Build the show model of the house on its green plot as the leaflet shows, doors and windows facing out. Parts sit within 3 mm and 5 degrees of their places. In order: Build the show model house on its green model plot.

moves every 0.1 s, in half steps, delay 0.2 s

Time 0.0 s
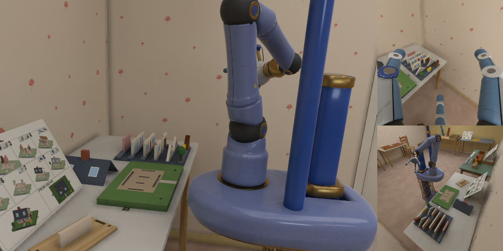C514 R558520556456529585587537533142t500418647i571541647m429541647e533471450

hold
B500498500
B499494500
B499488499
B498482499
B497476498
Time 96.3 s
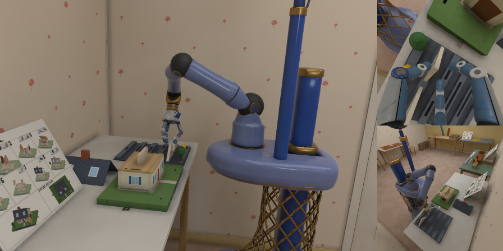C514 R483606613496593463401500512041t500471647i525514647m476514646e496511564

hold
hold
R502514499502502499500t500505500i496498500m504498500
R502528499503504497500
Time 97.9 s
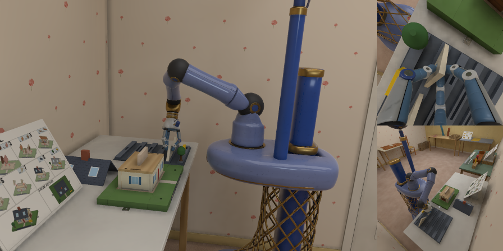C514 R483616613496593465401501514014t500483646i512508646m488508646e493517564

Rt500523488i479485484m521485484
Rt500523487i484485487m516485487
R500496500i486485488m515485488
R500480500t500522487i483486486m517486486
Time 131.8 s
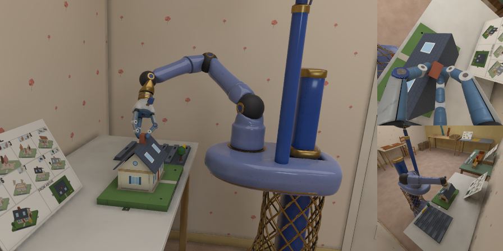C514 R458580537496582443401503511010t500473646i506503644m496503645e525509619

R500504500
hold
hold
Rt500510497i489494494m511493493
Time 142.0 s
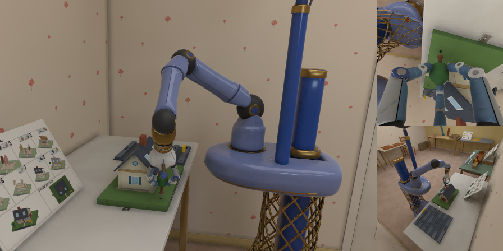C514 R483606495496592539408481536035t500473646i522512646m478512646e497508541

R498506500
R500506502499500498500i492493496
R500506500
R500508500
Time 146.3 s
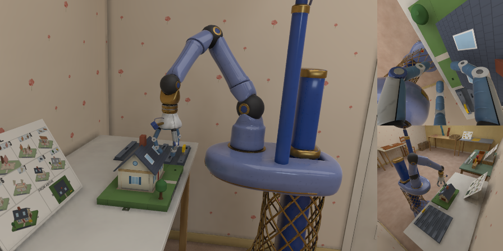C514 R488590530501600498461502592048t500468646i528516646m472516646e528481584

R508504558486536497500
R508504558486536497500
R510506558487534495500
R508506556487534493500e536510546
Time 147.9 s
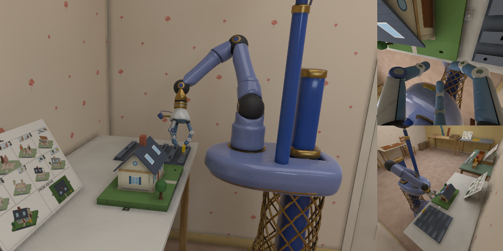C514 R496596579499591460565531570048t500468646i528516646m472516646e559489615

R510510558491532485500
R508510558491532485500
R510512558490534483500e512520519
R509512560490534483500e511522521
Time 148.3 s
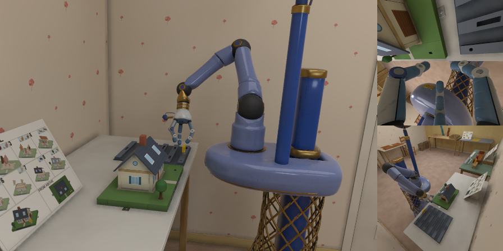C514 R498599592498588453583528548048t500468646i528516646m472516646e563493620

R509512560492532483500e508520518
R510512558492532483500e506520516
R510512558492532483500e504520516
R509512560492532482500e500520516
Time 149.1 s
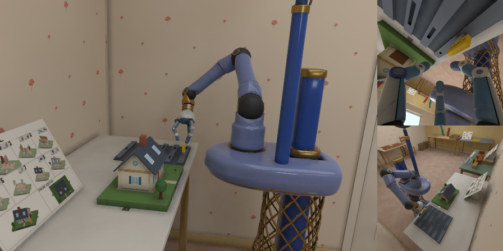C514 R503604618494582443600507499048t500468646i528516646m472516646e565503628

R504516526498514491500
R501512513
hold
hold
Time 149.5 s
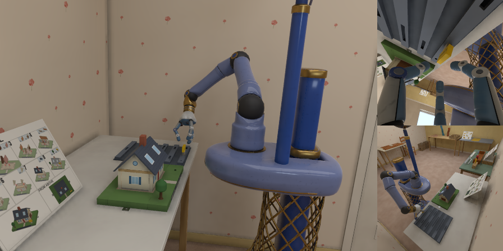C514 R503607624493581441599500487048t500468646i528516646m472516646e564506630

R500500498
R500500500500500500500
hold
hold
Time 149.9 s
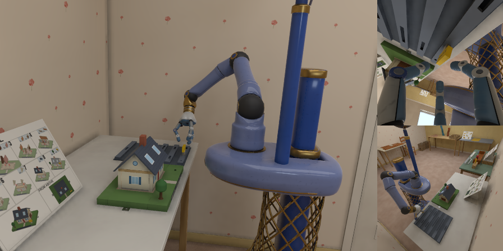C514 R503607624493581442599500487048t500468646i528516646m472516646e564506630

R500514498500502498500t500501500i499500500m501500500
R503528497502502499500t500505500i496498500m504498500
R503536497502502499500
R500536498t500505500i496498500
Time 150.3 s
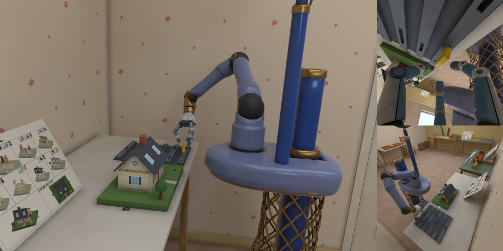C514 R504610623493581442599499486046t500470646i527516646m473515646e564507630

R498530500t500505500i496498500m504498500
R500520500t500505500i496498500e502516509
R500510500t500505500i496498500m504498500
Rt500505500i496498500m504498500
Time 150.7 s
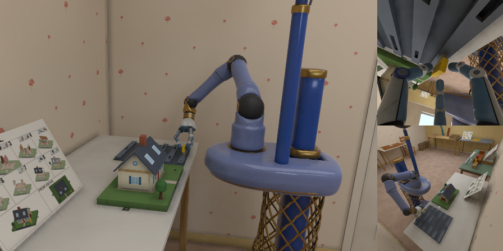C514 R504617623493581442599499486034t500476646i522513646m477513646e562511633

Rt500505500i496498500
Rt500505500i496497500m504498500
Rt500505500i496497500m504498500
Rt500505500i496497500
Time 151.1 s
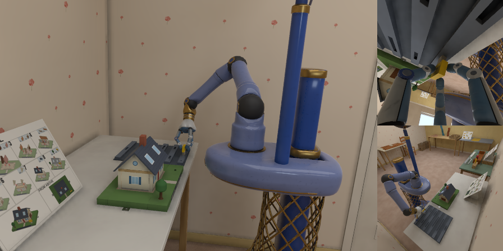C514 R504617623493582443599499486024t500482646i518511646m481511646e563512633

Rt500499500i496497500m504498500
Rt500499500i501500500m504497500
Ri501500500m504497500
Rm504497500
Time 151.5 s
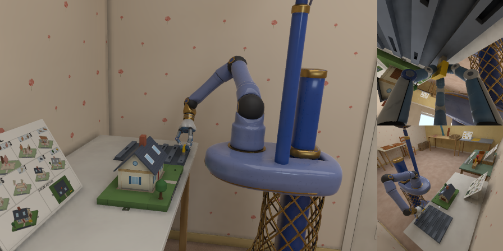C514 R504617623493582443599499486019t500483647i515509647m485509647e563512633

Rm504497500
Rt500505498i495497498m505497498
Rt500514493i485491491m513491491
R500498500t500521489i476486485m521487484
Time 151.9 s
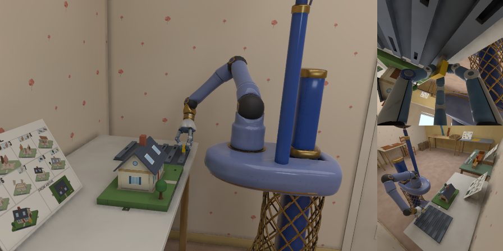C514 R504617623493582443599499486017t500482647i516509647m488508647e563512633

Rt500522488i478486485m521485483
R502496500t500522487i486488490m515485487
R502492500t500523487i488488490
R500480498t500522488m514484488
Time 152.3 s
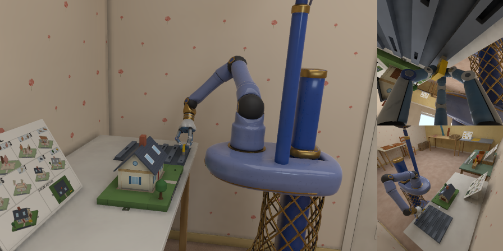C514 R504617623493582443599499486006t500484646i506506643m495507643e563511633

R499472489t500521488i488487490m513483488
R496474460
R490480427500500502500i489486491m513482488e501468480
R487484406e499468479
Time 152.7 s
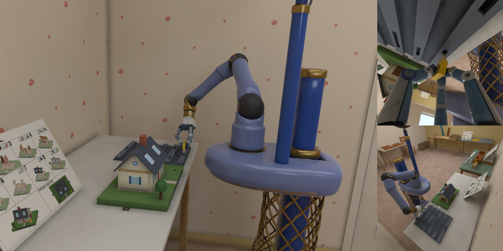C514 R503611617492582443599499486006t500484646i506506643m495507643e563507630

R488486396e493470480
R484490393498502501500t500522487m511482487
R482492392i490486491
R483492390
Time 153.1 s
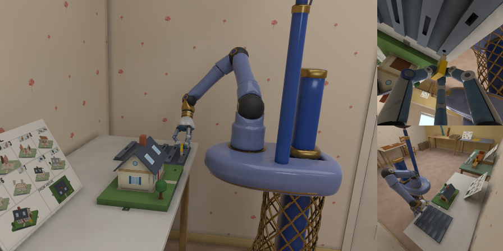C514 R500609598491582443599500485006t500484646i507506643m495506644e561500625

R484492393500500502500t500523487i491486492m511481488e462474470
R486494401e457474466
R487496412e458480471
R491504438498502501500i492486492m510481488e468494488
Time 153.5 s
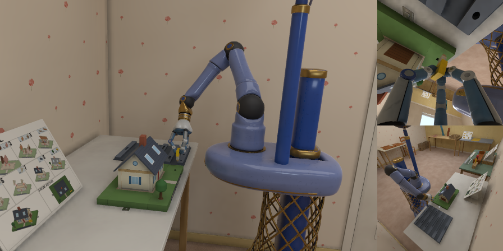C514 R496608575490582443599501485006t500484646i507506643m495506644e553494618

R495512464
R498510485t500524486i493486492m509480488
R499504496
Ri494486493m508480489
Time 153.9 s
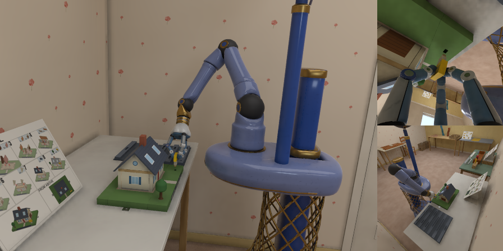C514 R495609565490581442599502484006t500484646i507506643m495506644e547494617

hold
hold
R500502498502500499500i495485494
R500506498505502497500e486490484
R500508498505504497500e483488479
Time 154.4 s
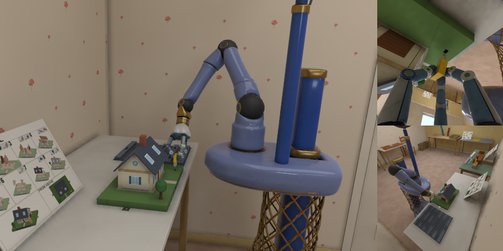C514 R495610565490582443599501484006t500484646i507506643m495506644e547493617

R500506498507502498500
R500506498t500524485i496484493m507480489
R500506500
R500506500
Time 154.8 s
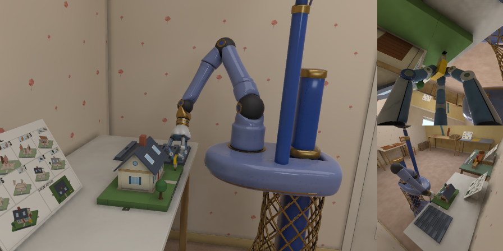C514 R495611565490584446598500483006t500484646i507505644m495506644e543491613

R500508500
R500510500t500525485i497485494m507481490
R500510500
R500510500
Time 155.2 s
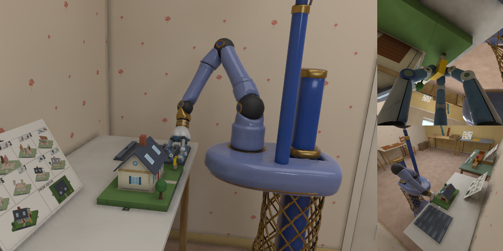C514 R495614565490584446599500483006t500483646i507505643m495505644e542493614

R500510500
R500506500
R500504500
hold
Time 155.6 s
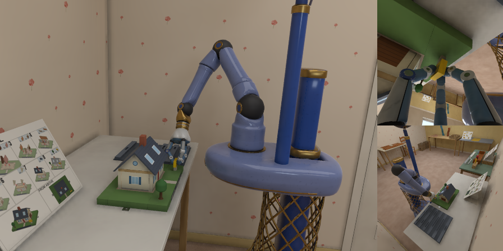C514 R495615565490584446599500483006t500483646i507505643m495505644e541494615

hold
R500500500t500520489i496492496m508489493
Rt500507497i499496499m502495498
Rt500499500i501500500m499500500
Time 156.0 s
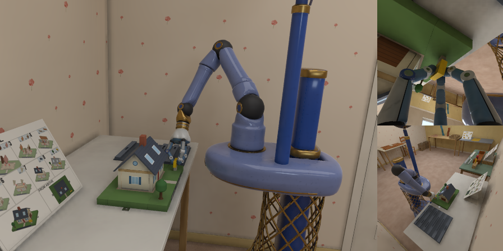C514 R495615565490584446599500483006t500483646i507505643m495505644e541494615

R500500500t500498500i501500500
Rt500498500i502501500m498500500
Rt500498500i502501500m498501500
Rt500495500i507504501m492504501
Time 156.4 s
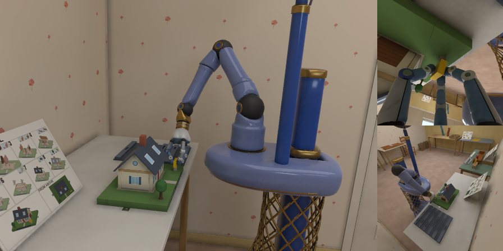C514 R495615565490584446599500483010t500480647i508506644m493506644e541494615

Rt500494500i510505502m488506502
Rt500499500i507503502m492503502
R500490500t500498500i508503502m492503502
R500474500t500493500i510505502m490504501
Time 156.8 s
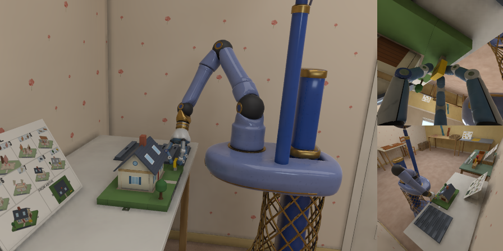C514 R495615565490584446599500483026t500475647i516510645m484511646e541494615

R500454500t500487500i514508501m486507501
R500434500t500483500i516509501m484509500
R501416504t500482500i517510500m483510500e551446453
R502406509t500482500i517510500m483510500
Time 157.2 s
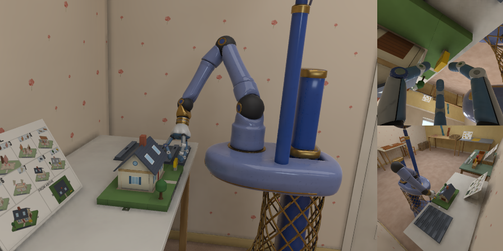C514 R495606565490584446598501483052t500464647i529517647m471517647e546487609

R502404523t500482500i517510500m483510500
R504410540t500482500i517510500m483510500
R506432557t500481500i517510500m483510500e537480468
R507456570t500482499i517510499m483510499e525498500
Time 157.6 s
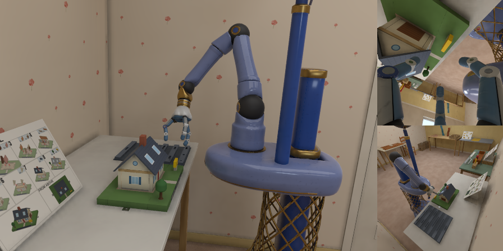C514 R495585570490584447598501482098t500442647i549528647m451528647e558475594

R508474566t500484500i517509499m484509499
R505484551498500500500i512507499m488507499
R502492532t500493500
Ri502501500
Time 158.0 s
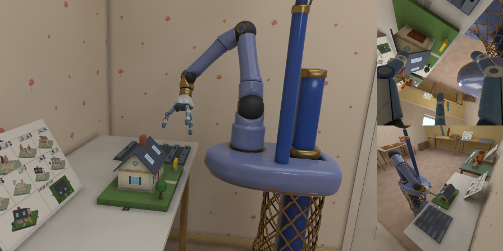C514 R497578583490584446598501482142t500421647i569540646m431540646e562475595

R501500502
hold
Rt500501500
hold
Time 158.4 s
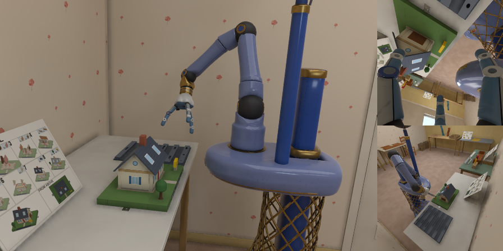C514 R497578585490584446598500482142t500417647i571541646m429541646e562475595

hold
hold
hold
hold
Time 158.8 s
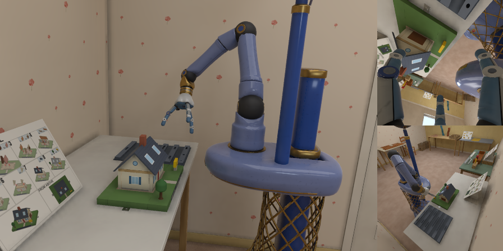C514 R497578585490584446598500482142t500418647i571541646m429541646e562475595

hold
hold
hold
hold
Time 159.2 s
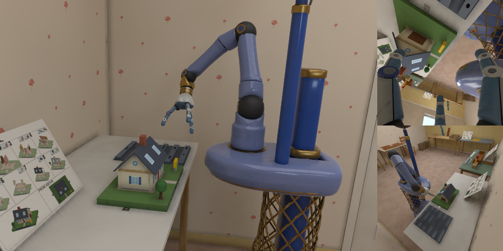C514 R497578585490584446598500482142t500418647i571541646m429541646e562475595

done
